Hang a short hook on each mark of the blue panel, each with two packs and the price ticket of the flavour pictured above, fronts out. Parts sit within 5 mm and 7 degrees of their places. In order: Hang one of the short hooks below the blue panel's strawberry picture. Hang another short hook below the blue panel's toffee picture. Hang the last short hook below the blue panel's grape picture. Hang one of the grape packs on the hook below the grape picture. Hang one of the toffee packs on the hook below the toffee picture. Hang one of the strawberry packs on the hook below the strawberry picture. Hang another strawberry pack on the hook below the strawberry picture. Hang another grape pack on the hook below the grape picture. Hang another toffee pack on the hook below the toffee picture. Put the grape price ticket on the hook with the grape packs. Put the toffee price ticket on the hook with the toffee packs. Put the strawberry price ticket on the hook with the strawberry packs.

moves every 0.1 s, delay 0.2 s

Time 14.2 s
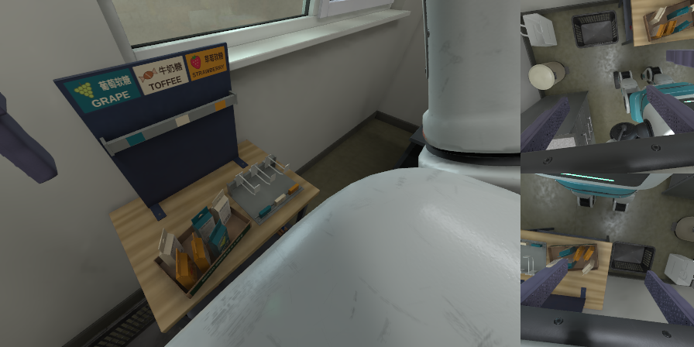C547 R452525262500600499423500436128e517471296 L419501216500600500572500569128e435470152 E456547

R524526540497531498500e534502526
R526528544497533499460e539503526
R527528545497534499460e541506525
R526529546496535499460e540509523
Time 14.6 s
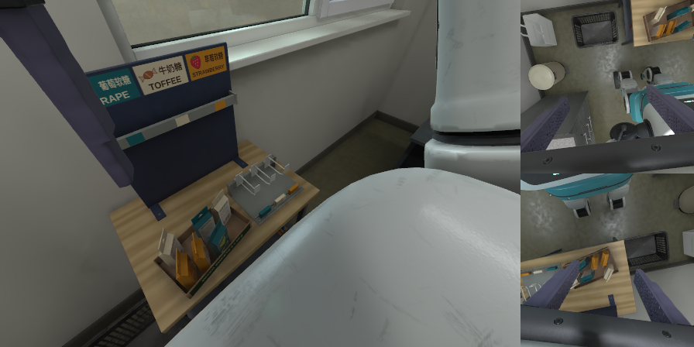C547 R461535278501600495403500474088e531472308 L419501216500600500572500569128e435470151 E456547

R526529546496535500460e540514525
R526529546497535500479e540523530
R525530546497535501500e539531531
R525530546497535501500e541536528
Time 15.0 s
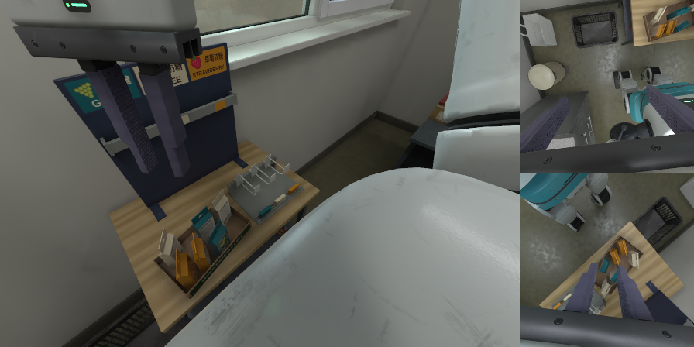C547 R473548298497599489404500527031e549479319 L419501216500600500572500569128e435470151 E456547

R525529547497535501500e541539524
R525529547497535502500e541541519
R525529547498535502500e541543514
R525529548499535503500e539546509
